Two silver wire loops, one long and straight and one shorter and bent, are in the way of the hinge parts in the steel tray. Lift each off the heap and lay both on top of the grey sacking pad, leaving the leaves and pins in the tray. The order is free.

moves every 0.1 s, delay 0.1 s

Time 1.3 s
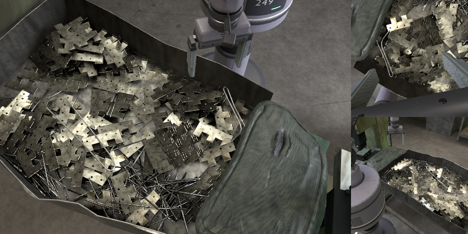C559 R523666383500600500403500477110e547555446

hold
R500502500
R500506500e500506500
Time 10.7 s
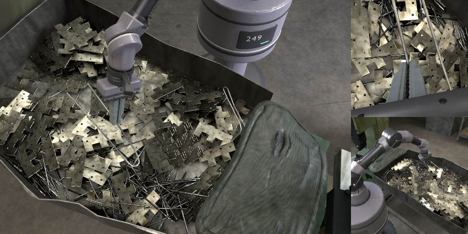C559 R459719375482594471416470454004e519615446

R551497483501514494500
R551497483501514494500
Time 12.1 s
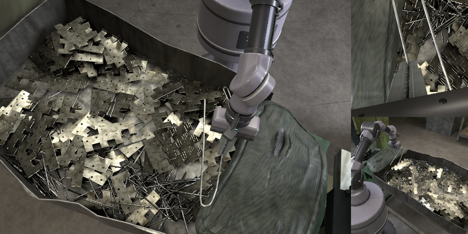C559 R537714347489599489405492530004e557618427

R551498483501515497500
R549499483501514497500
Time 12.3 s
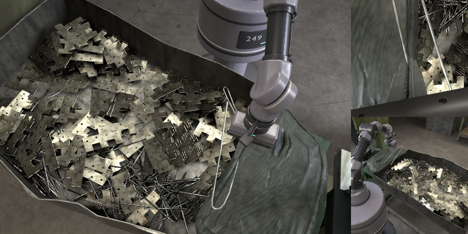C559 R548714344490599492409494541004e563623424

R545507484501513497500
R537517487501511498500
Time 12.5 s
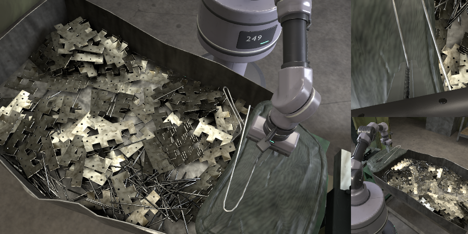C559 R559714340491599494414496551004e567631421

R522525492501506499500
R507527497
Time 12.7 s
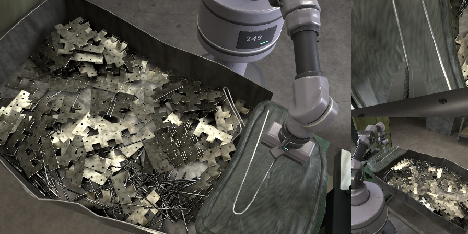C559 R566718337492600496418496557004e570640419

R499522499
R498514499499500500515
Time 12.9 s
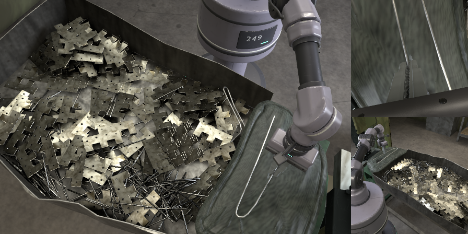C559 R567724337492600496418496557004e570642418

R499507500
hold
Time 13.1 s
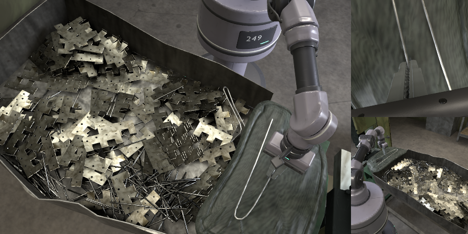C559 R566727337492600495418496558006e570643418

hold
hold
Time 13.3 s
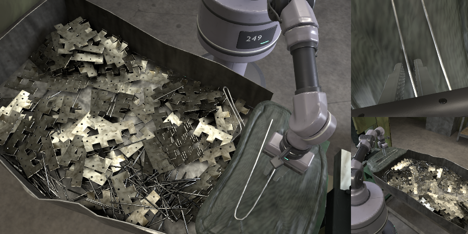C559 R566727337492600495418496558019e570642418

hold
R500493500
R501484501
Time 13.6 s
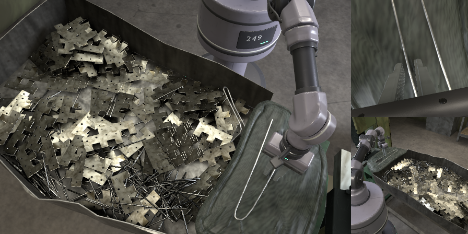C559 R566726337492600495418496558019e570642418

R501474504500498500500
R500469510500496500503
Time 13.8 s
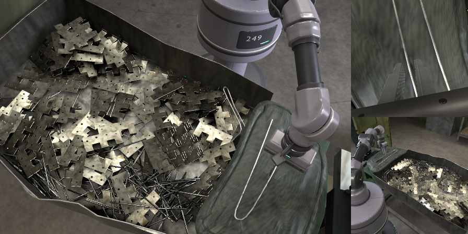C559 R567721338492600495418496556019e570637419

R499476523500491502500
R497487537500485503504
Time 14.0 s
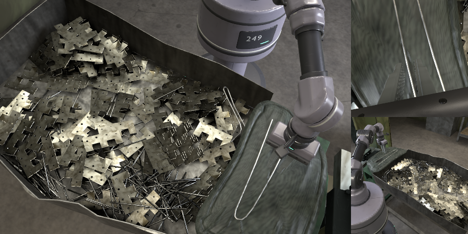C559 R566715342491599494414496551022e570625423

R497495544501483503500
R496499544501482504500
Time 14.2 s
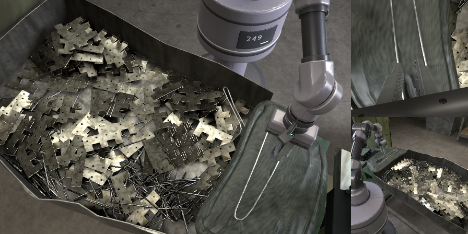C559 R566714351490599492408494540023e571612429

R497501543501482504500
R497501544502482504504
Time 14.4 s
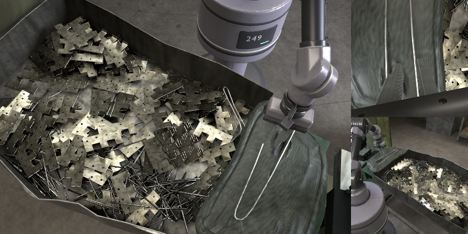C559 R565714361488599490404491527023e571604435

R496501544502483504500
R496501543502483505500
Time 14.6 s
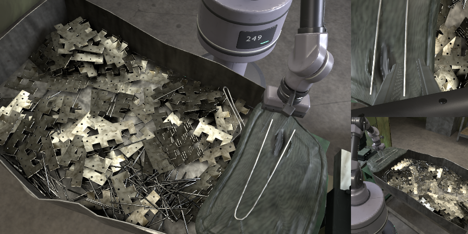C559 R565714370486599489402488514027e571597440

R497501543502482505500
R497501543502482505503
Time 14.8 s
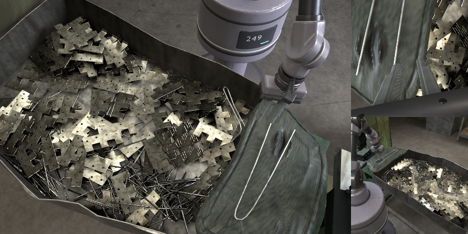C559 R564714380484598488401484500027e572592446

R496502543503483505500
R496502543503483505500
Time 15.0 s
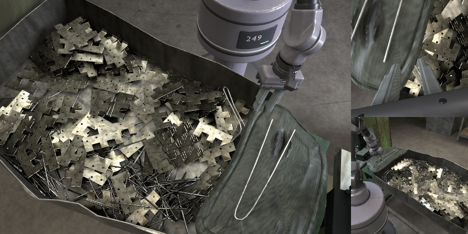C559 R563714389482598487403481487030e572588451

R496503542503483505500
R496507540503484504500
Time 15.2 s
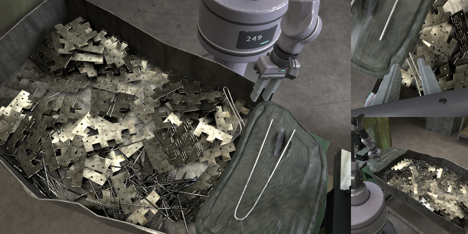C559 R563715399481597486406477474030e572584455

R494517528502488504500
R492525516501492503503
